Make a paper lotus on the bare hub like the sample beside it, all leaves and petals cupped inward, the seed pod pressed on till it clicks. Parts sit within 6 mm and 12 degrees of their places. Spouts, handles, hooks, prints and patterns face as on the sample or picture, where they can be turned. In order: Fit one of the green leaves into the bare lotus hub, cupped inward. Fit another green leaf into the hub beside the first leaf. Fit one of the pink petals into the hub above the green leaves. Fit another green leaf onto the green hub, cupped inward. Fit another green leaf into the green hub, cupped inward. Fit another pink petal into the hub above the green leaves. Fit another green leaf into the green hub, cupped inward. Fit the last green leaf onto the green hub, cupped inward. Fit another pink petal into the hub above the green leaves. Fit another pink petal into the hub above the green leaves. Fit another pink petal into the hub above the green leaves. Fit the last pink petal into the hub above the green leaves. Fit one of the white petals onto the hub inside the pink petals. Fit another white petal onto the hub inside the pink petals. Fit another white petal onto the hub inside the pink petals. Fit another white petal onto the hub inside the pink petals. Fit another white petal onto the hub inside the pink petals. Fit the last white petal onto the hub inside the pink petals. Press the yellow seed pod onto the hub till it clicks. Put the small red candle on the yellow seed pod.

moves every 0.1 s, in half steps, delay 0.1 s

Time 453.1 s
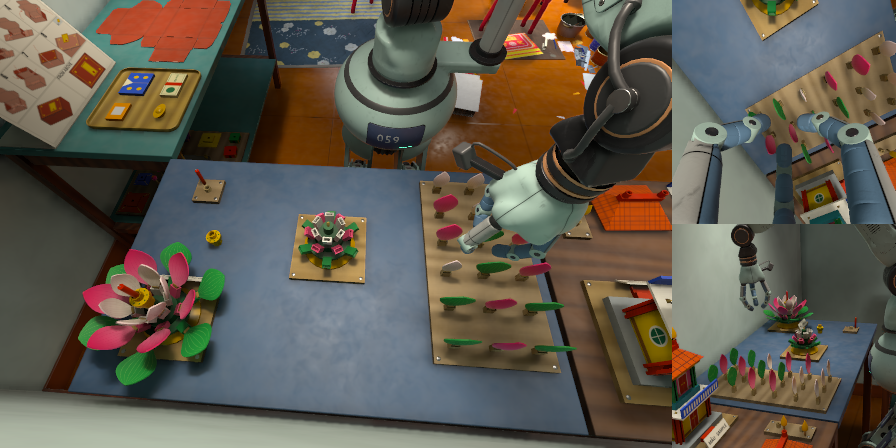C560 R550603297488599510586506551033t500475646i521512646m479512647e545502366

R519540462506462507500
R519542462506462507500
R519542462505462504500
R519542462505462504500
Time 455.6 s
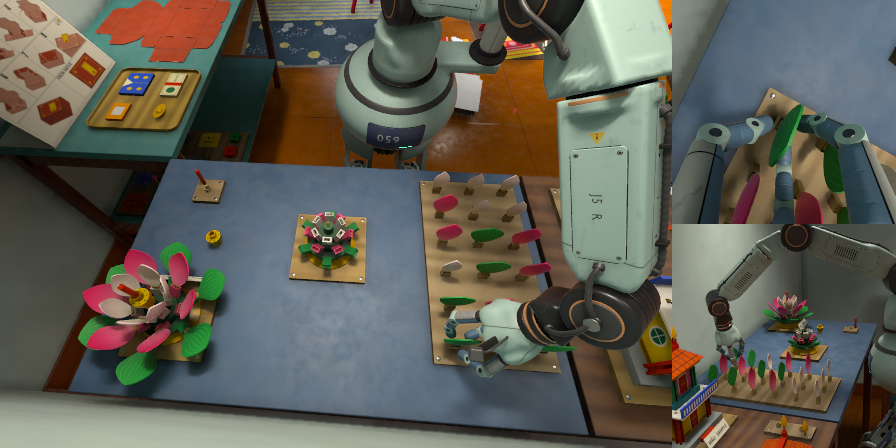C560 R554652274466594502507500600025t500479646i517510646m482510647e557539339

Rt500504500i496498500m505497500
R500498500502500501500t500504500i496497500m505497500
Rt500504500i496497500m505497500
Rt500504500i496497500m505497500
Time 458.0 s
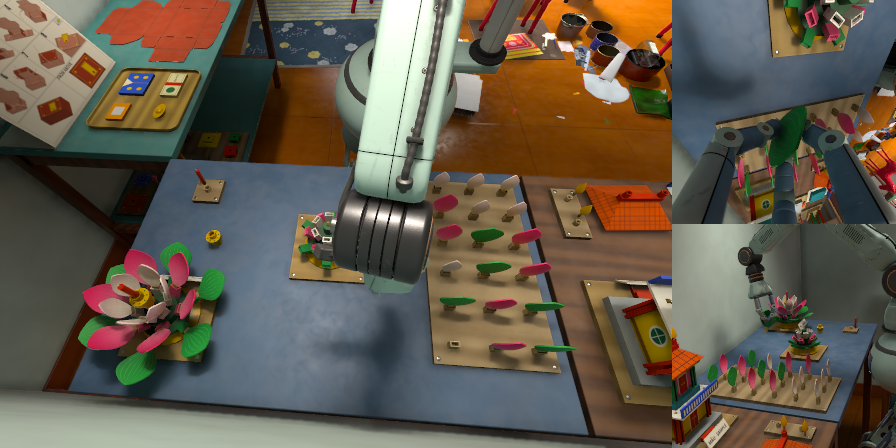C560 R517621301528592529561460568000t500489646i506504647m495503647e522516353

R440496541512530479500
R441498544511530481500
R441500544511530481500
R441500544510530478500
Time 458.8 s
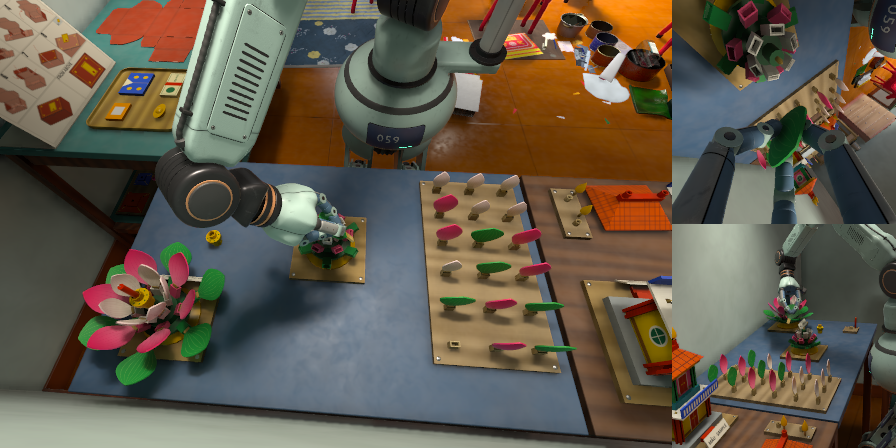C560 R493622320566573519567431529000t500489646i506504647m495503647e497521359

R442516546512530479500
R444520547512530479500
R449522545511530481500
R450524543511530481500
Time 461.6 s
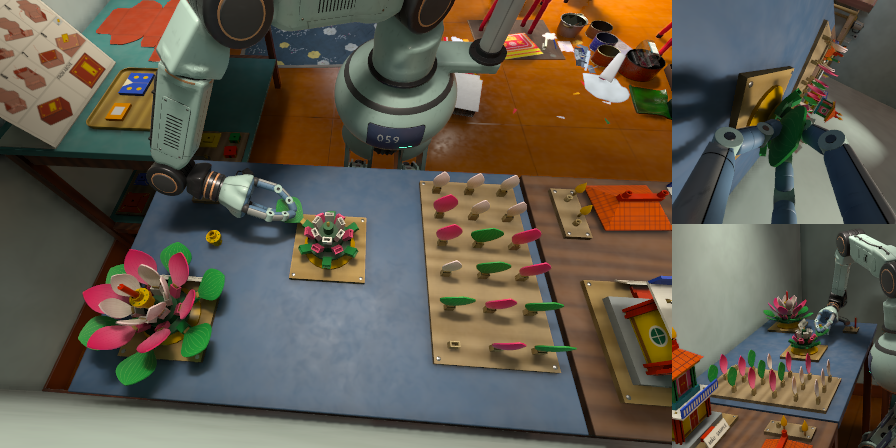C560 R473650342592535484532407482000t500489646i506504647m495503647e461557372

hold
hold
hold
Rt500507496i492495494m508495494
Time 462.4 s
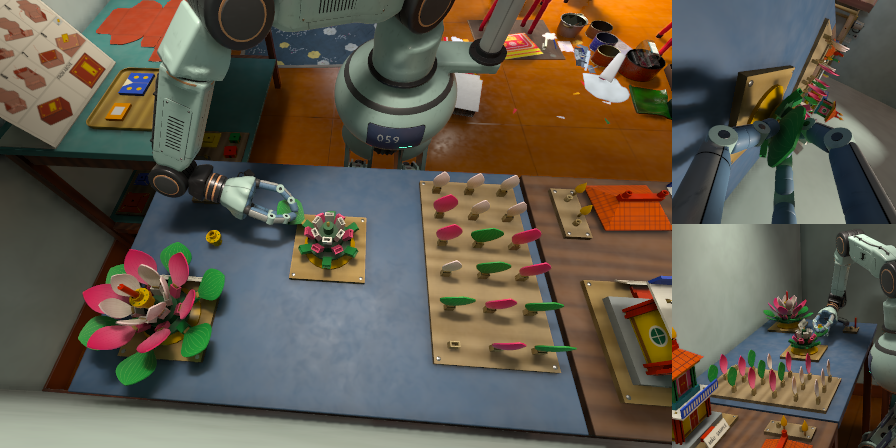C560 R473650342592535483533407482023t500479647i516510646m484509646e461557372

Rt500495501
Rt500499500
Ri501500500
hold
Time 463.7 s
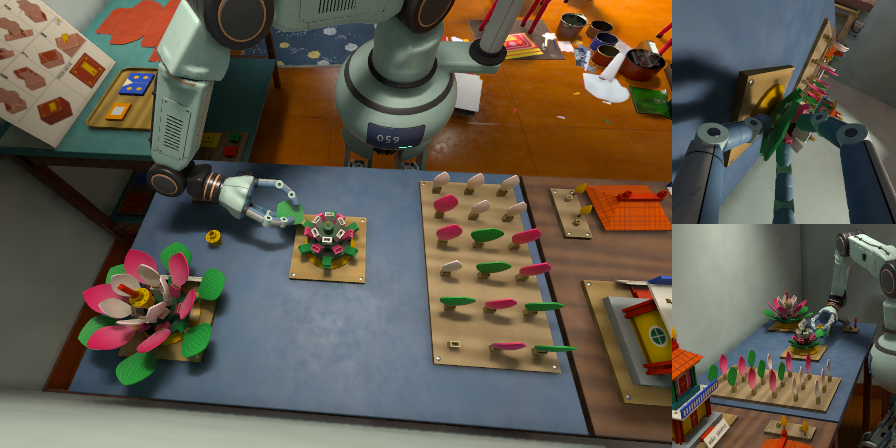C560 R470649343592535483533407482031t500476647i520512647m479512647e460557373

R456478506
R458478505
R475476498503500499500
R498472484504502500500
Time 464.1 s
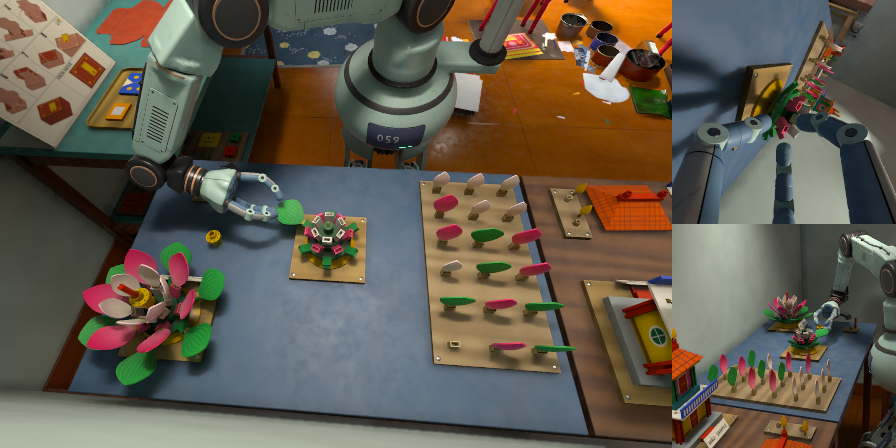C560 R462645344592536483533407482031t500476647i520512647m479512647e459558376

R520468470508504501500
R538468460517508501500
R549466454525512502500
R559466447531516503500
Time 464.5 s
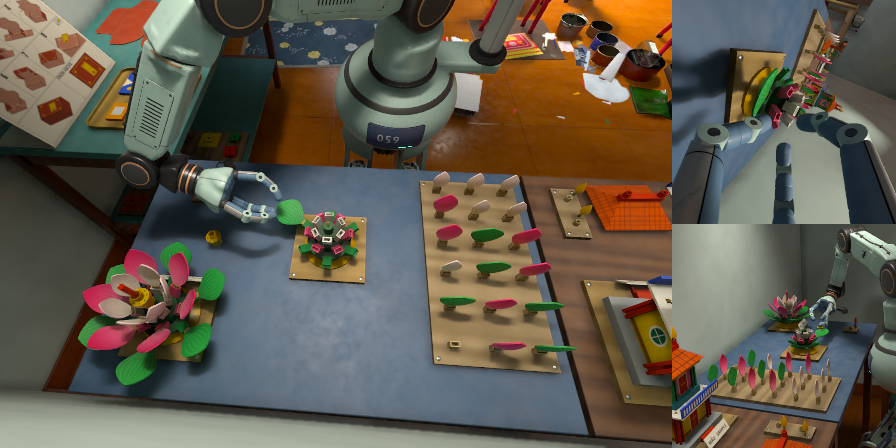C560 R468637335591539483532411468031t500476647i520512647m479512647e464548372

R561472446533518504500
R566476446534518502500
R567480447532518501500
R572484447533518504500
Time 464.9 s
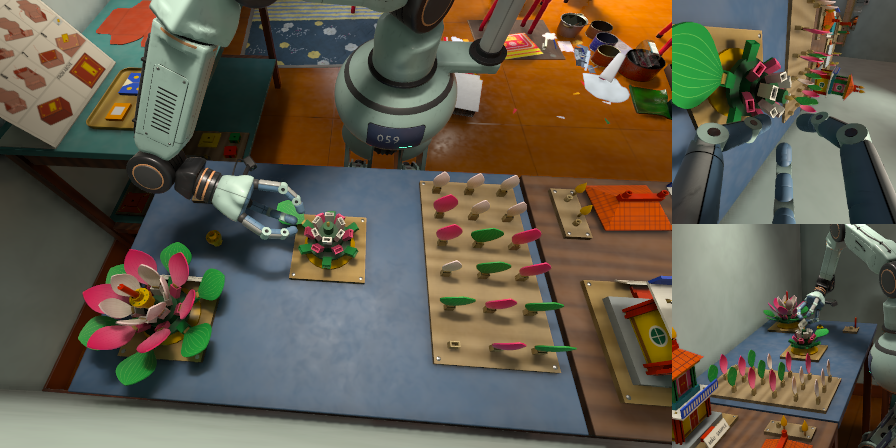C560 R482632324587545482528423443031t500476647i520512647m479512647e475537365

R572488447533516504500
R573492449534516502500
R575498450534518502500
R574500452533518504500
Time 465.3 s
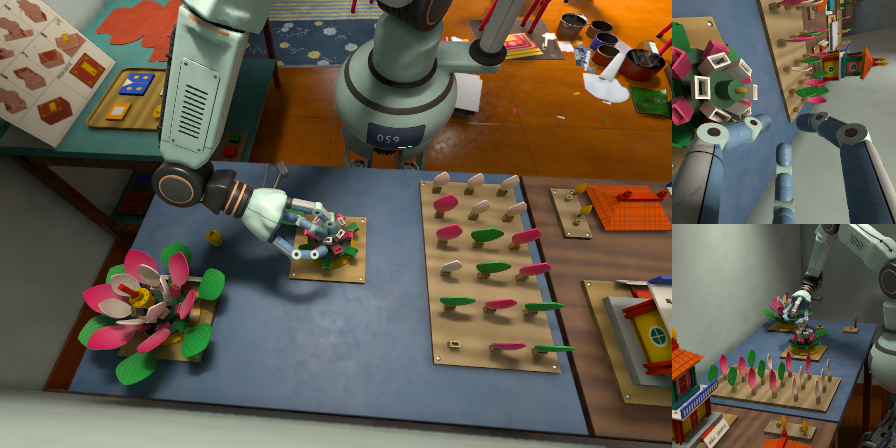C560 R496630314585551484522438424031t500476647i520512647m479512647e486530359

R576504453533518504500
R578508454533518504500
R578512458532518501500
R578514458532518501500
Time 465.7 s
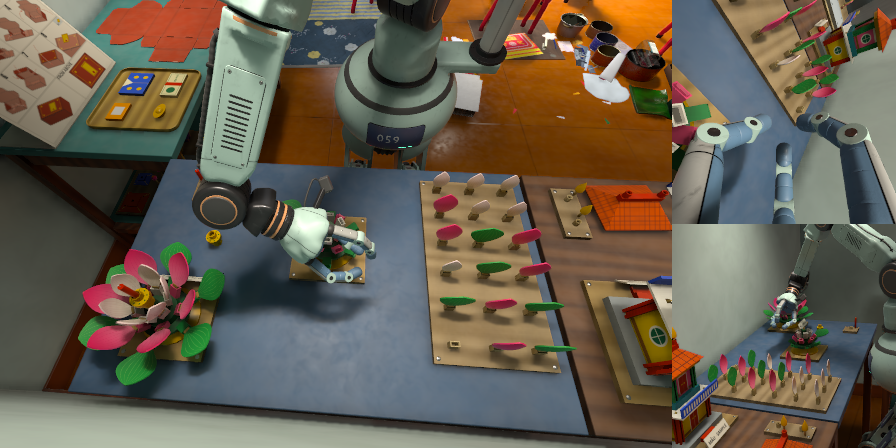C560 R513632304581557487513460409031t500476647i520512647m479512647e497528354

R576518462533518504500
R578522462533518504500
R578526467531518503500
R579532470531518503500
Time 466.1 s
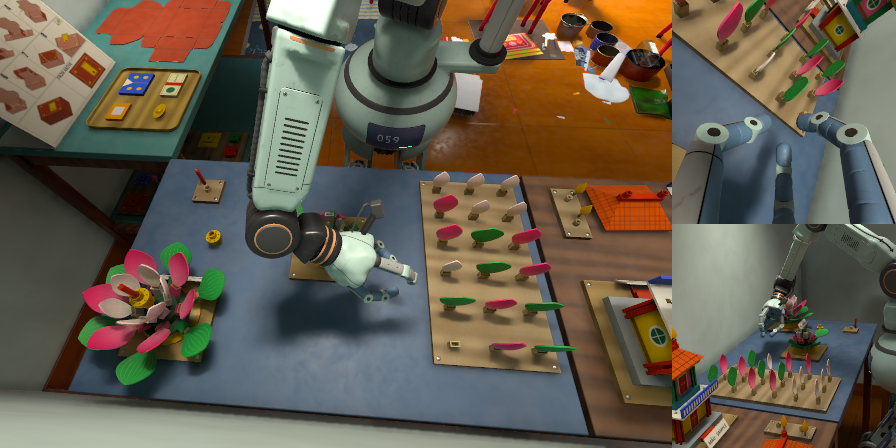C560 R530636296578562491501485401031t500476647i520512647m479512647e507529347

R577536475525514502500
R571542483514508502500
R564544489506504501500
R551540494
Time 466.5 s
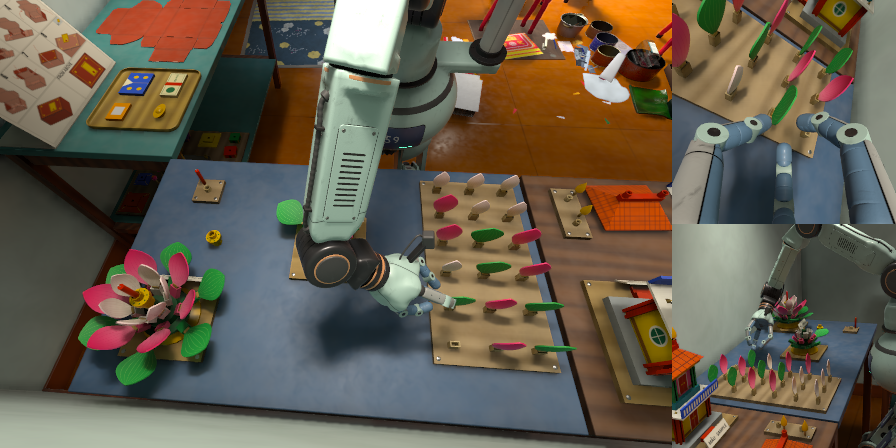C560 R546645291576564495493501400031t500476647i520512647m479512647e515535342

R539532496
R525522498
R515512500
hold
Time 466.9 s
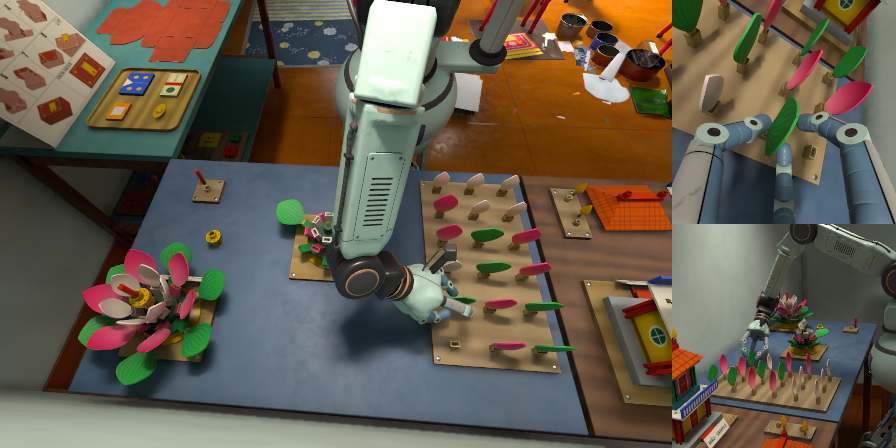C560 R554651290577564495492501400031t500476647i520512647m479512647e519538339

hold
hold
Rt500505500i495498500m505497500
R500502500
R499502502t500505500i495497500m505497500
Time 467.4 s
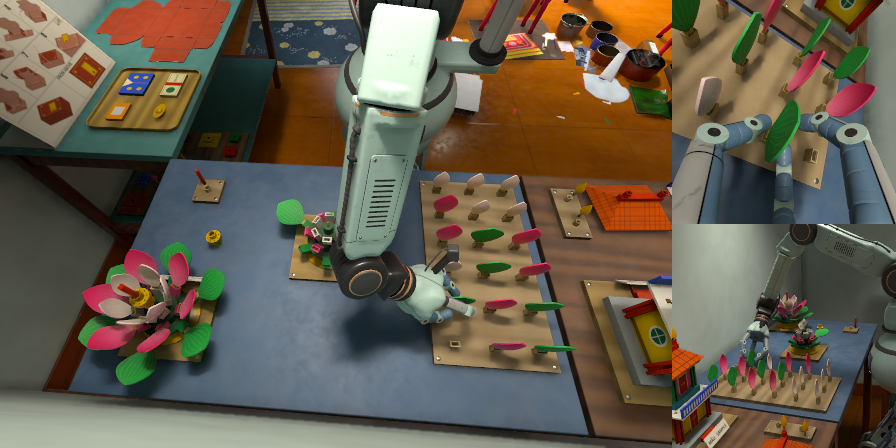C560 R554651291577564495492501400027t500479647i519511647m481511647e519538339

R501500503t500505500i495497500m506497500
Rt500505500i496497500m505497500
R501500503t500505500i495497500m506497500
Rt500505500i495497500m506497499
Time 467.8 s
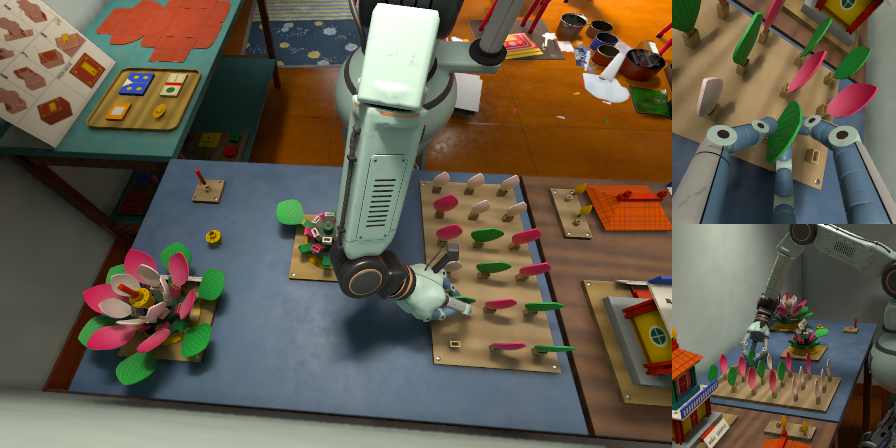C560 R554652291577564494492501400014t500485647i513508647m488507647e519538339

R499500502t500505500i495497500m506497499
R499500502t500505500i495497500m505497500
R501498503t500501500i495497500m505497500
R501490503t500503498i497498498m503497498
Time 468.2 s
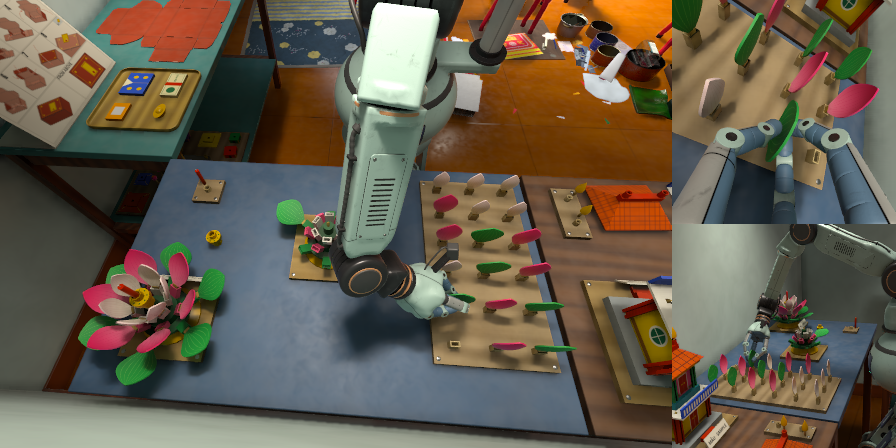C560 R554651291577564494492501400003t500489648i508505648m493505648e519537340

R499480502t500507496i493495495m506495495
R497466501t500511494i489494492m510494492
R493454501500502500500i490494493
R477452503503506497500
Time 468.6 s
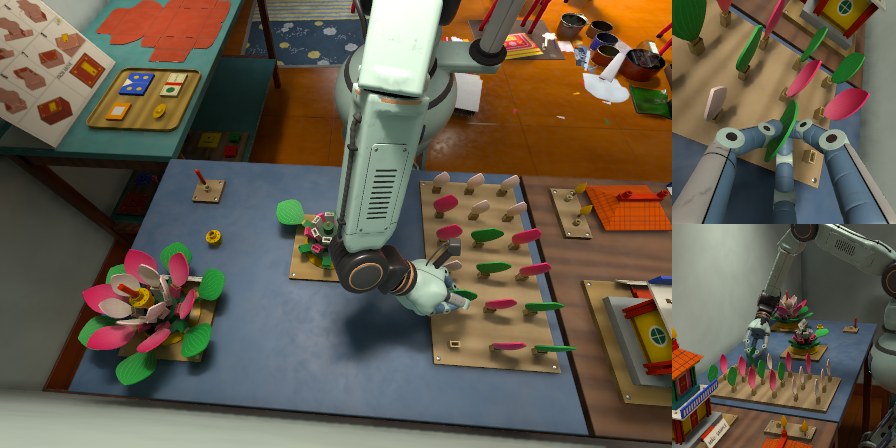C560 R553646292576564494492501400000t500490646i506504646m494504646e519532342

R457456507510508491500t500509496
R441462509517512486500
R431468507523518484500
R424474508525520483500
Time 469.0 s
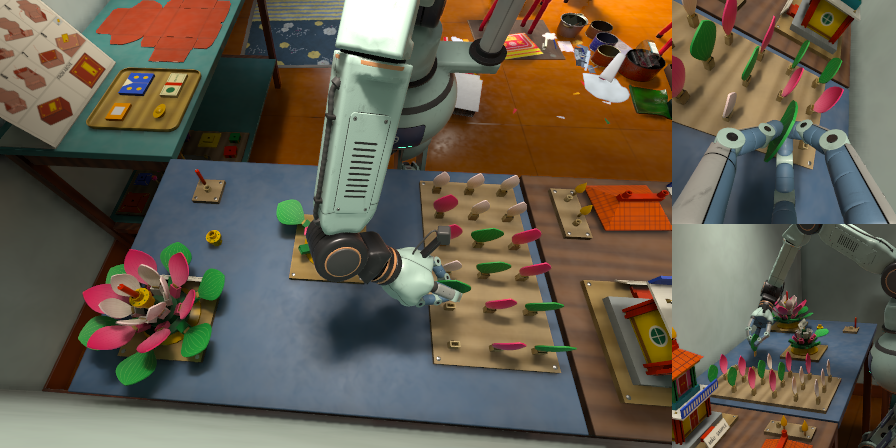C560 R544637293580559493484511402000t500491647i506504646m494504646e512530346

R421480511525522483500
R418486512526522481500
R418490512526522481500
R418494512523522482500
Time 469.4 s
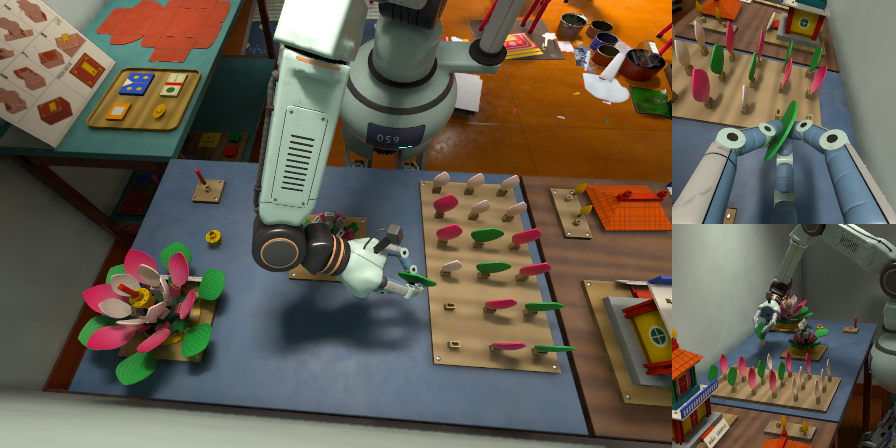C560 R525632295587548489470534411000t500491647i506504646m494504646e500534348

R420498513523522482500
R419502514526522481500
R421506515525520483500
R421510515523520482500
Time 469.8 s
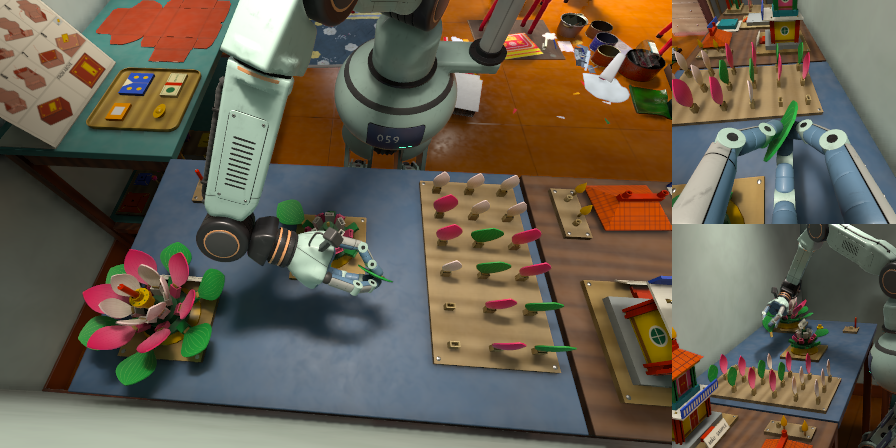C560 R507632298591539483463554425000t500491647i506504646m494504646e488541351

R422512518523522482500
R424514519525522483500
R425518521525522483500
R424522523525522483500
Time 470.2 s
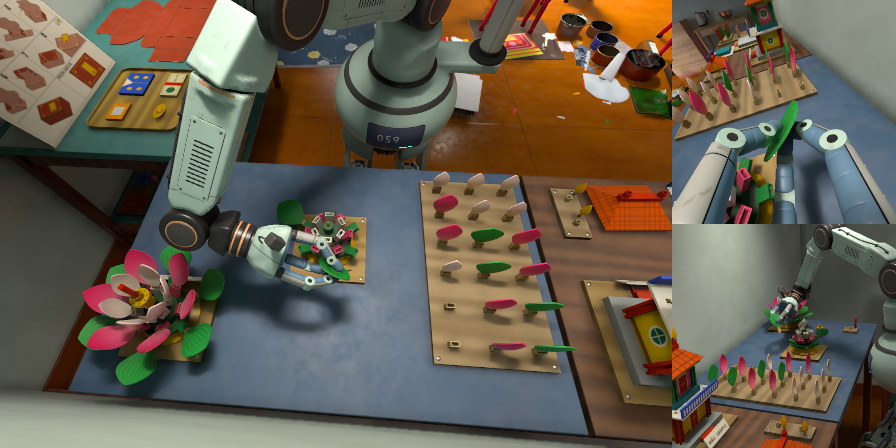C560 R492634301592532476460570440000t500491647i506504646m494504646e477551356

R428526525525522483500
R429528527525524483500
R432532531525524483500
R438534531522520486500
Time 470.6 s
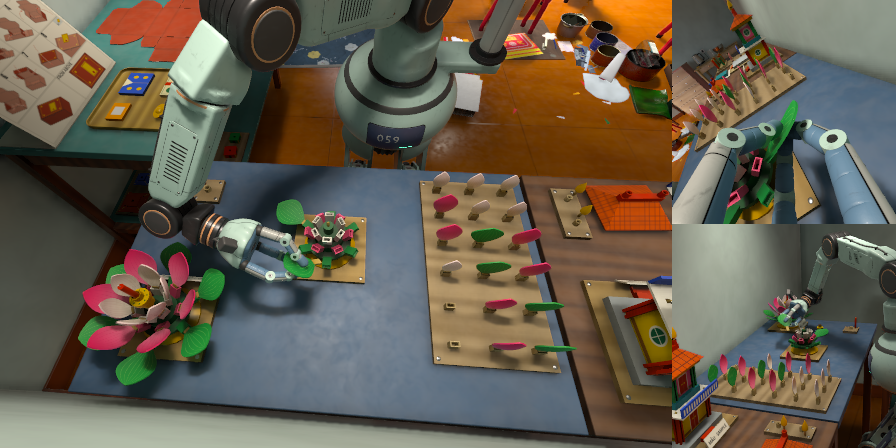C560 R477639307591525466462584461000t500491647i506504646m494504646e468561362

R444536532519518487500
R458532530513514490500
R470530528510508493500
R488522521
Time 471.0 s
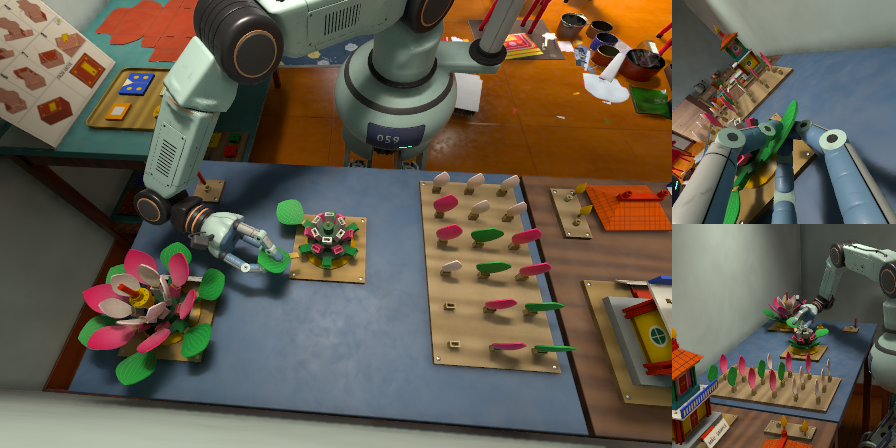C560 R466646313588522458467591477000t500491647i506504646m494504646e462570368

R502516514
hold
hold
hold
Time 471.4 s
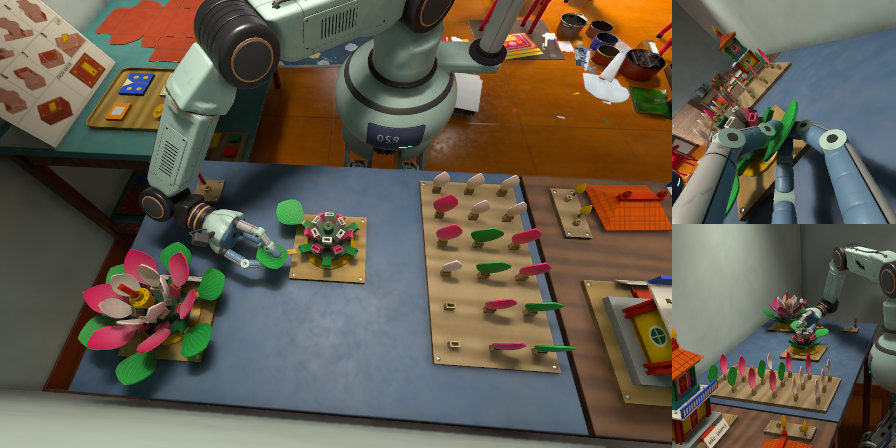C560 R465649316588521458467592478000t500491647i506504646m494504646e461571369

R504504502500500496500
R509508504500500489500
R511508505
R513508506
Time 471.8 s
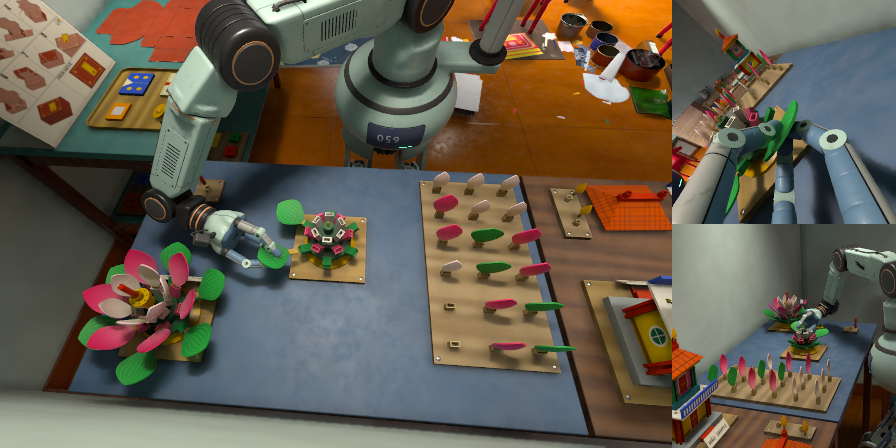C560 R466650316589517458471593478000t500491647i506504646m494504646e461573369

R513506506
R513508506
R515508507
R513506506
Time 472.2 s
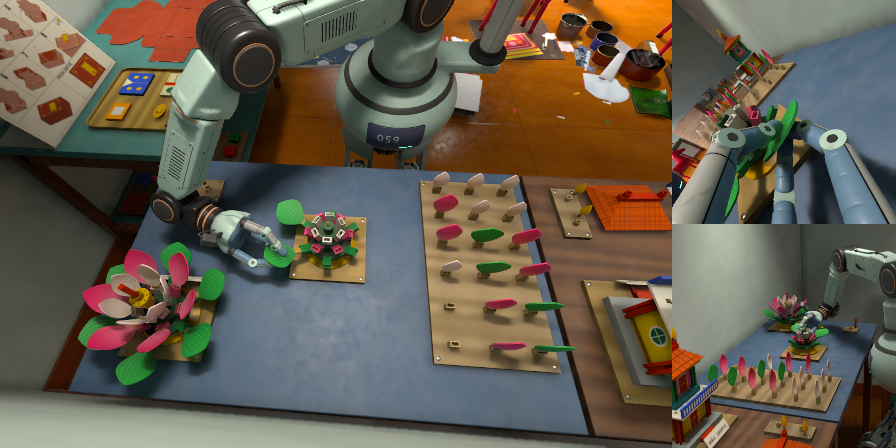C560 R469652318589517458472593478000t500491647i506504646m495504646e461572368

R509504504
hold
hold
Rt500506497i493495496m507495496
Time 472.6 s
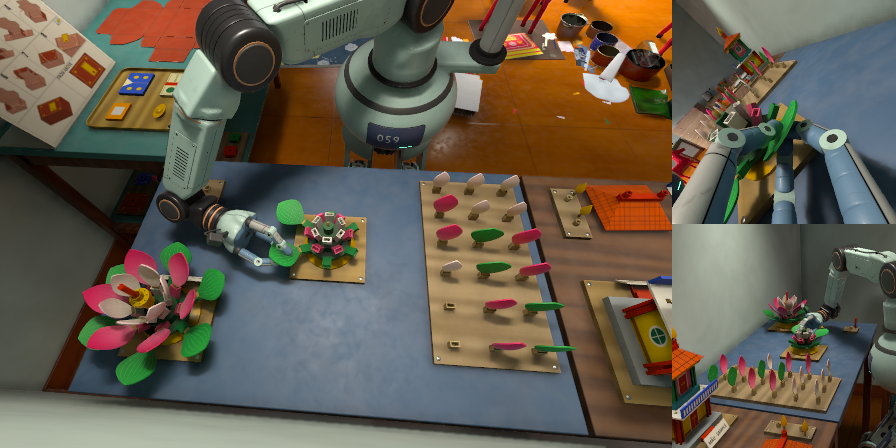C560 R471652318589517458472593478000t500490647i506504646m495504646e461572368

Rt500502499i498498499m502498499
Rt500499500i501501500m499501500
Rt500497500i503502500m497502500
Rt500495500i504502500m496502500
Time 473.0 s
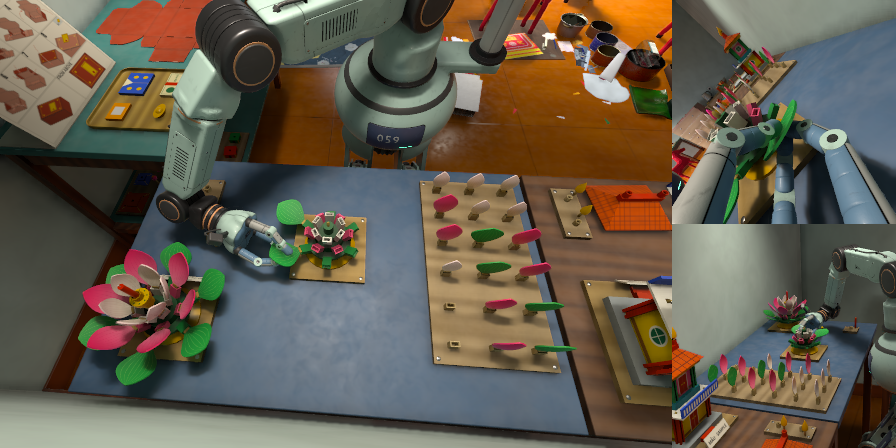C560 R471652318589517458472593478004t500488647i508505646m493505646e461572368

Rt500486499i512506500m488506500
Rt500489499m488506500
hold
Rt500499500
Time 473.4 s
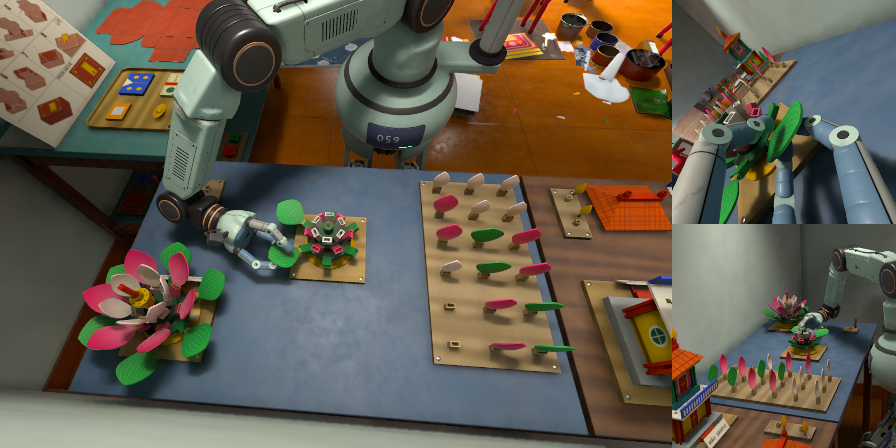C560 R471652318589517458472593478026t500477646i518510646m483510646e461572368

hold
hold
R498502499
R498504499
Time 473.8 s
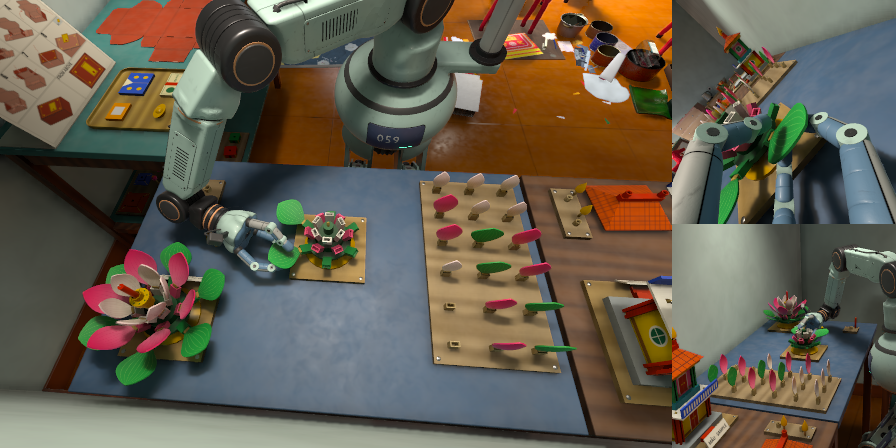C560 R471653318589517458472593478030t500477646i520511646m480512646e461572368

R498504499
R499504497
R499506497
R498506499
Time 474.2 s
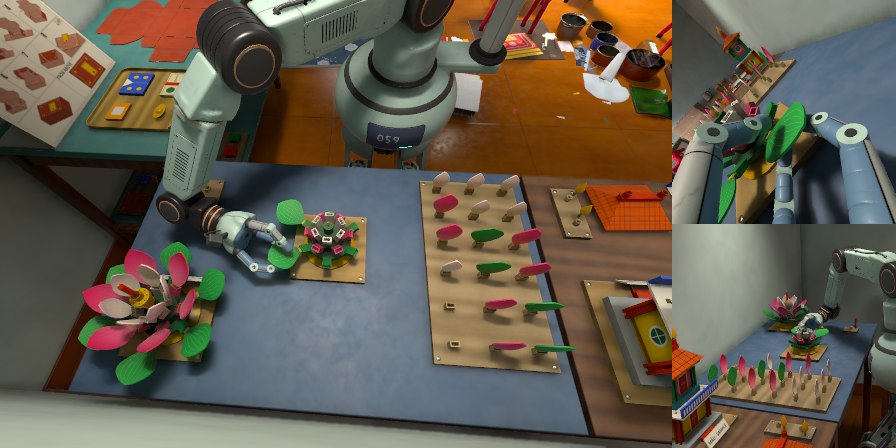C560 R470654318589517458472593478030t500477646i520511646m480512646e461574368

R498506499
R496506500
R489500504
R481494509
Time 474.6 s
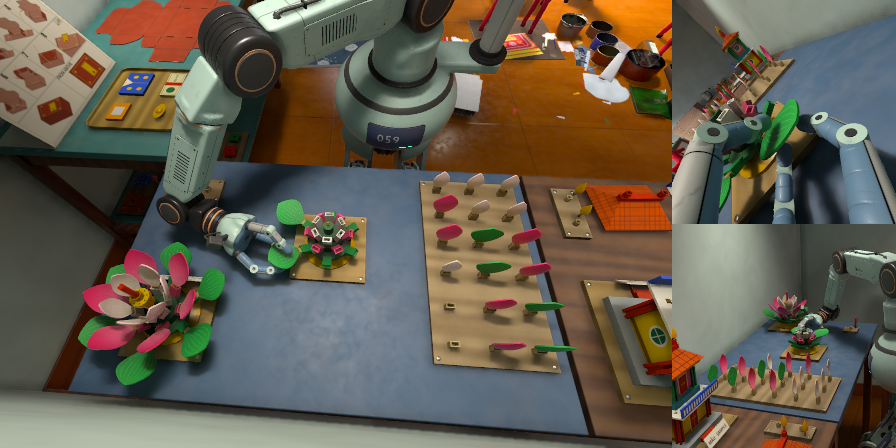C560 R470655318589517458472593478030t500477646i520511646m480512646e461575369

R469490517
R457488523
R458482525
R468476523
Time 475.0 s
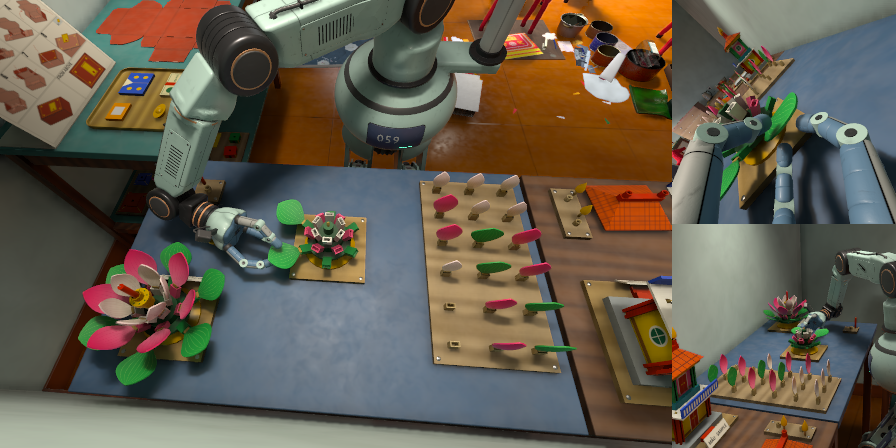C560 R462652322589517458472593478030t500477646i520511646m480512646e458576373

R489466519497498501500
R515456515496494505500
R540448513493488510500
R557444510489484515500
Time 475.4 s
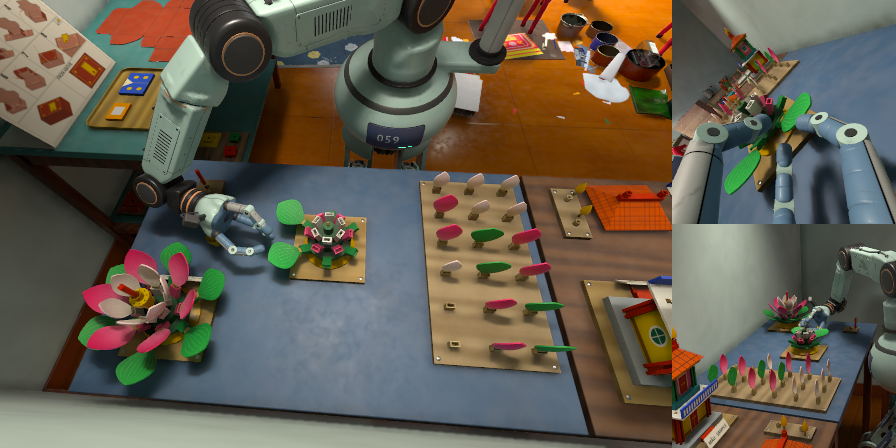C560 R462644326590519460470592475030t500477646i520511646m480512646e459564373

R574444507483480519500
R585446505482476520500
R591450501481474522500
R595454498481474522500
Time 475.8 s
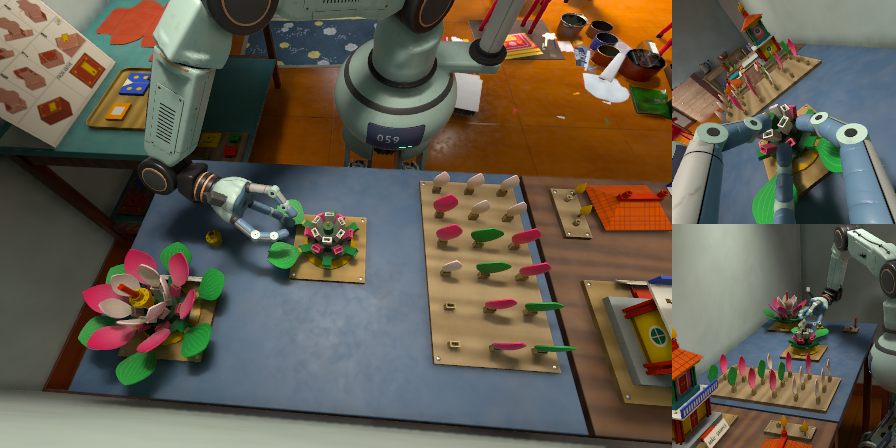C560 R478633328591528470462583460030t500477646i520511646m480512646e469543369

R597458497481476522500
R602464497480476524500
R602470497480474524500
R603474495481474522500
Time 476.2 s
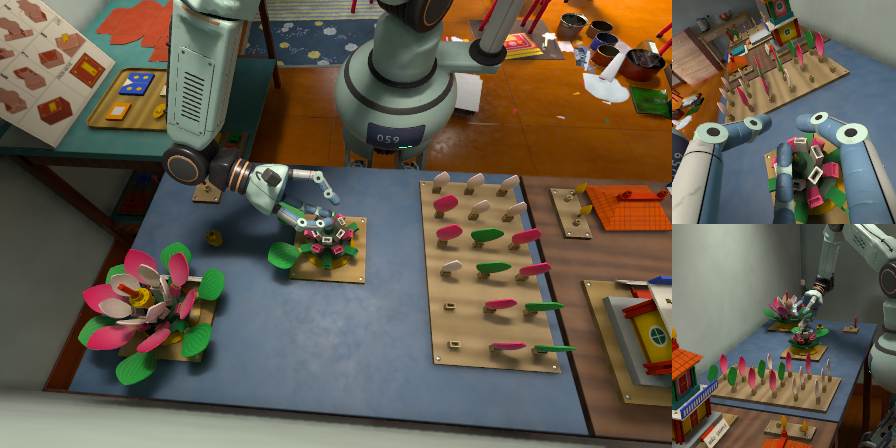C560 R502624328589542483457567440030t500477646i520511646m480512646e485524365

R605476494481474522500
R605482494481476522500
R607486495481476522500
R608490493481476522500
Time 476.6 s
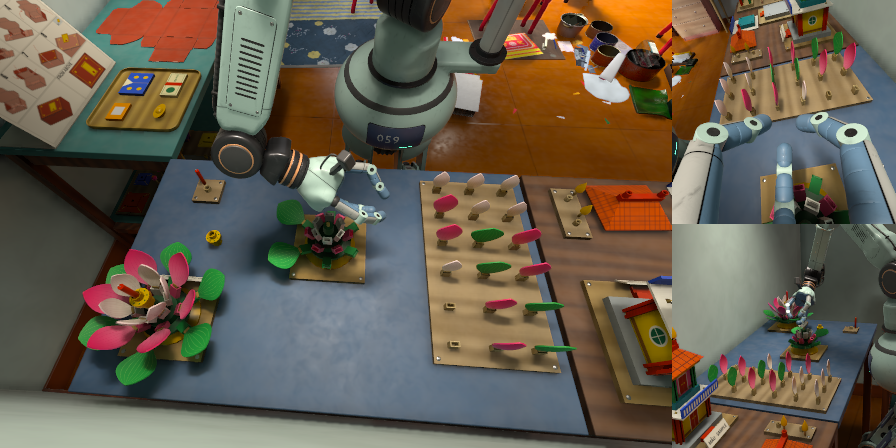C560 R525620327583555492460550424030t500477646i520511646m480512646e503511365

R606496493480476524500
R608500493479476523500
R608504493479476522500
R606510493481476522500
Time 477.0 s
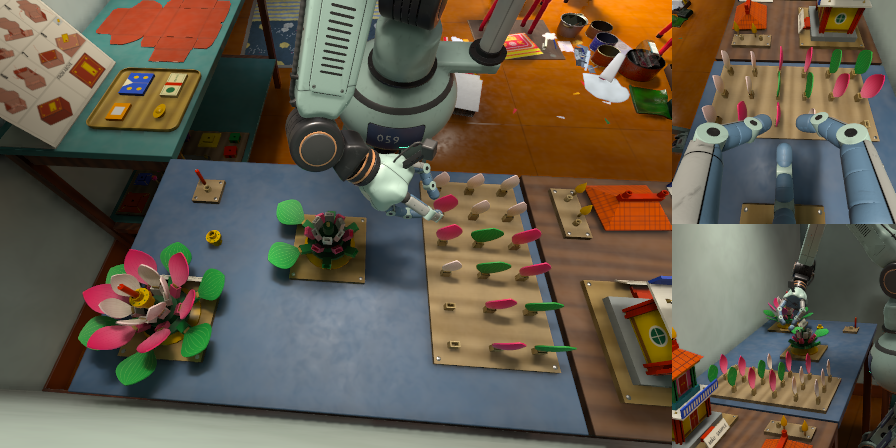C560 R545621326574567497466533412030t500477646i520511646m480512646e520503367

R604518494481478522500
R604522494480478524500
R601528495480478524500
R598536496479478522500
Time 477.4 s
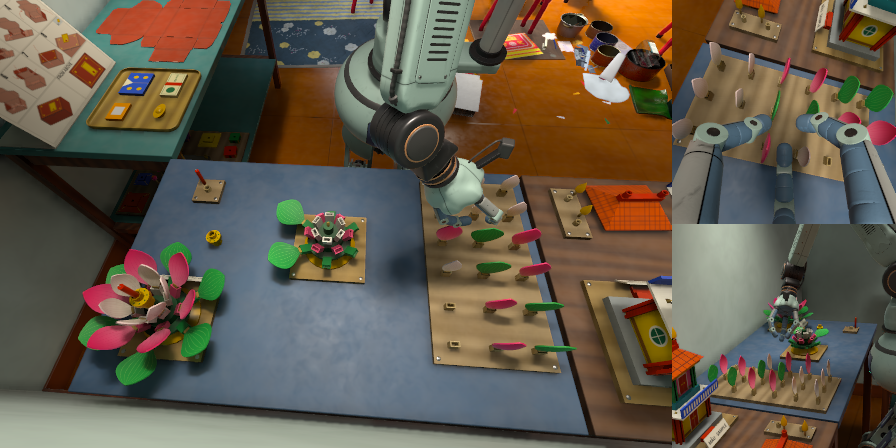C560 R567625324561579499478515404030t500477646i520511646m480512646e535500368

R594548496483480519500
R587554497486484516500
R573560498491490509500
R555562498496496505500
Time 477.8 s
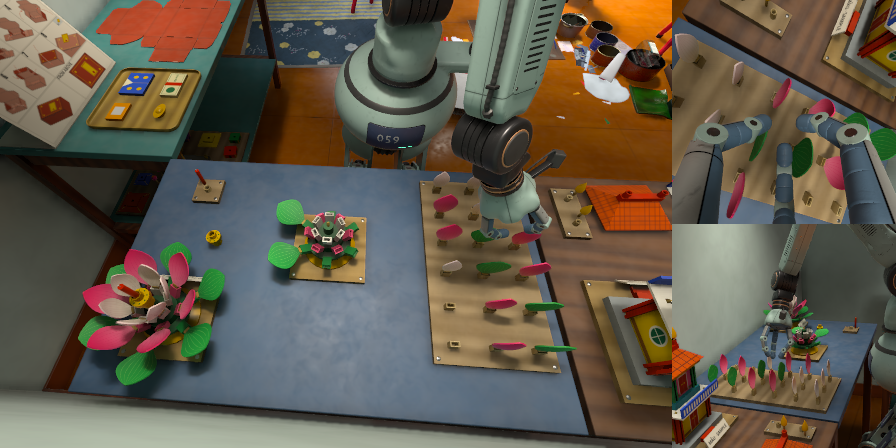C560 R587636324550586497491502400030t500477646i520511646m480512646e547505362

R538558497
R529550498
R521536498
R513524499
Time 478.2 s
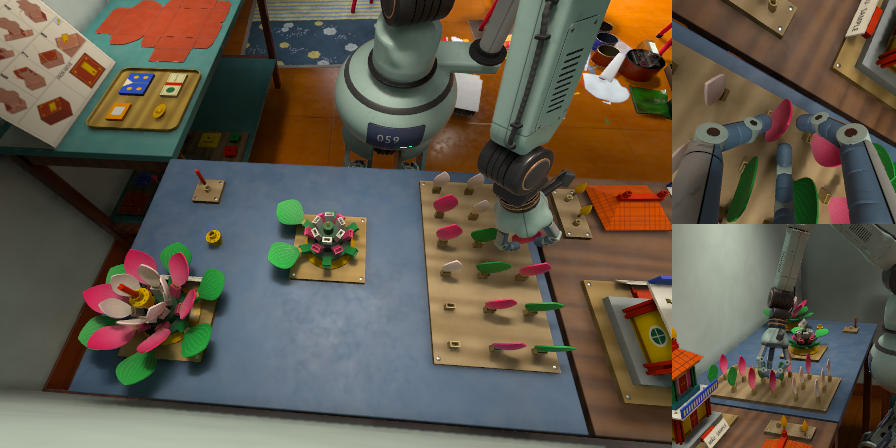C560 R595648323549587497492501400030t500477646i520511646m480512646e553513355

R504512500
R500504500
hold
hold
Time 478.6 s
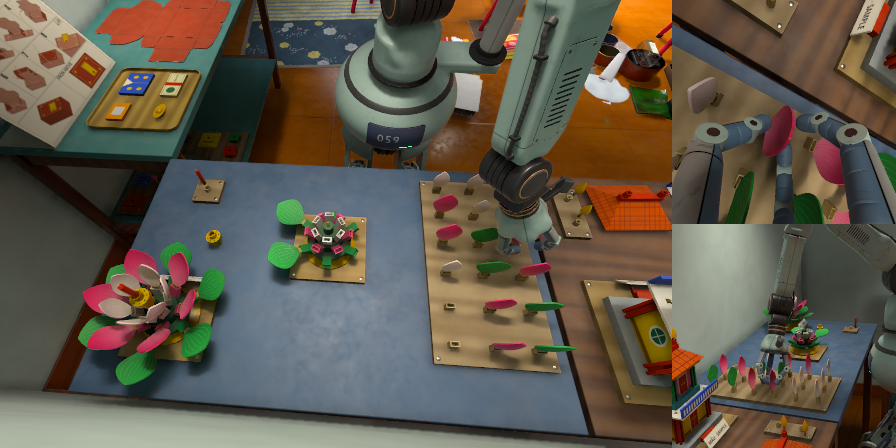C560 R596650323549587497492501400030t500477646i520511646m480512646e554514354

Rt500504500i496498500m503498500
R502498501
R501498503t500504500i496498500m503498500
R501500503498500499500t500504500i496498500m503498500
R499500502t500504500i496498500m503498500
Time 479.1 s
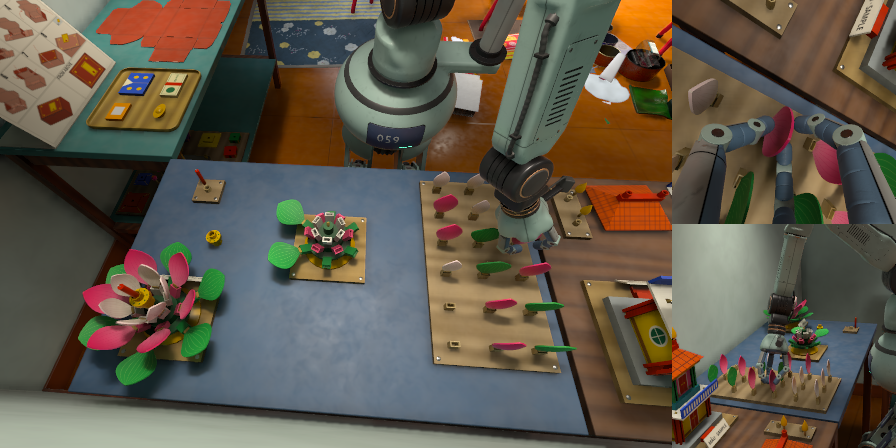C560 R596650324549587497492501400022t500481646i516509646m483510646e554514354

R498500504t500504500i496498500m503498500
R501500503t500504500i496497500m503498500
R501500503t500504500i496497500m504498500
R501500503t500504500i496497500m504498500
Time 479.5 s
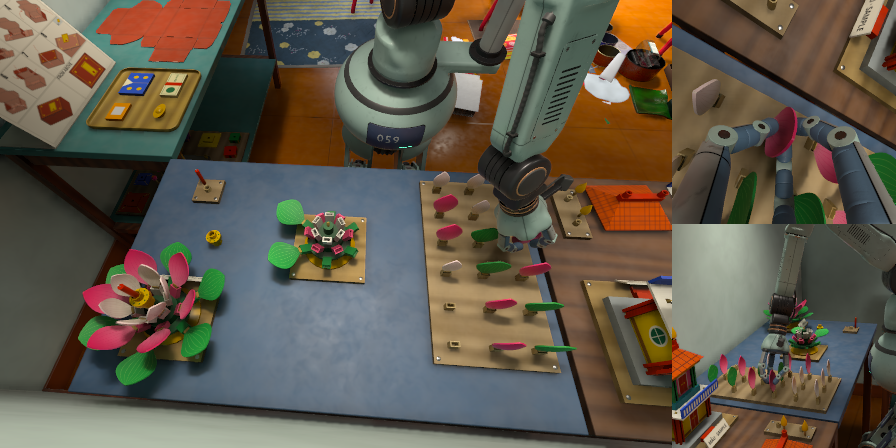C560 R596650324550587496492500400013t500486646i512507647m486508646e554514355

R499498502t500504500i495498500m504498500
R499488502t500504500i495498500m504497500
R499476502t500499500i499500500m504497500
R497460501501500498500t500499500m504497500
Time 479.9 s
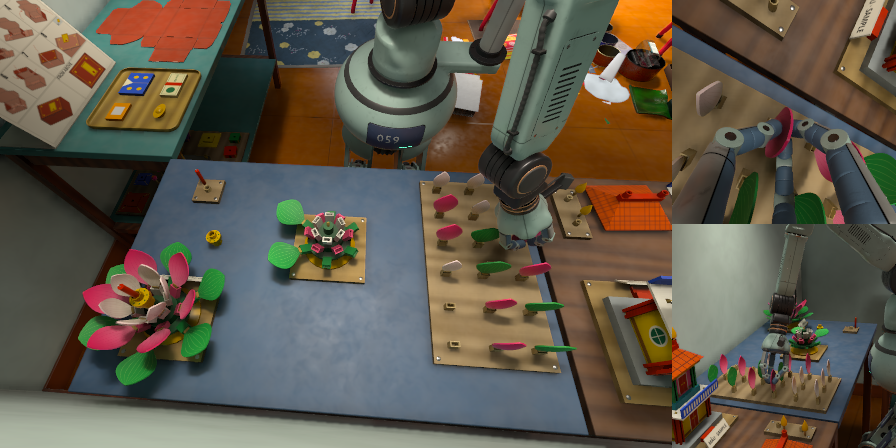C560 R596648325550587496492500400004t500489647i507505647m491505647e553512356

R491446500501502498500t500503499i497497498m501499499
R475436502503508497500t500507497i493495496m503498497
R458430505505514494500t500510496i489493494m507496495
R436428506509522489500t500510495i489492493m509494494
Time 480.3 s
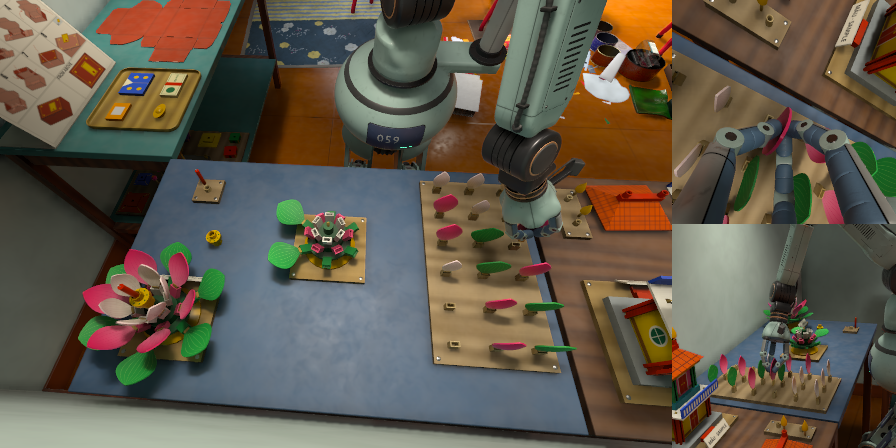C560 R592636325551586495488502401002t500490647i506505646m492505646e547502366

R423434510513528486500m510494494
R412442511513532486500
R407452511513532486500m507495496
R403462512514532484500
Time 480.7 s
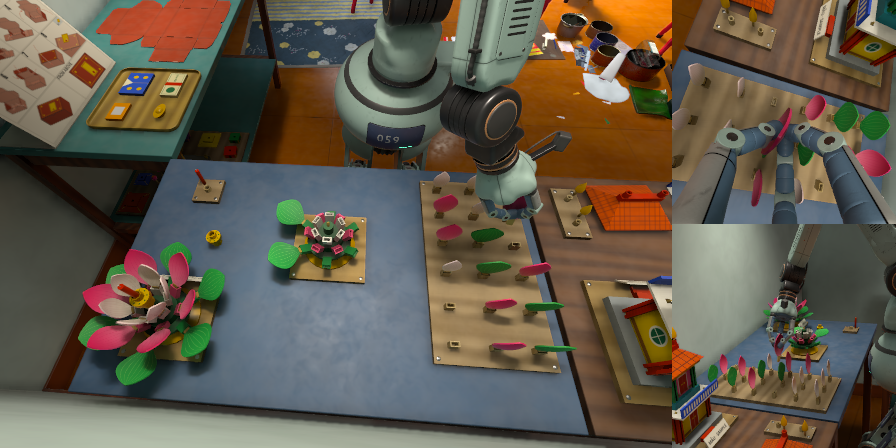C560 R576622327558581490467512406000t500490646i503504645m495504644e536495376

R397468511514534484500
R397476511513532486500
R395480510513532486500i492493494
R397488511515532485500
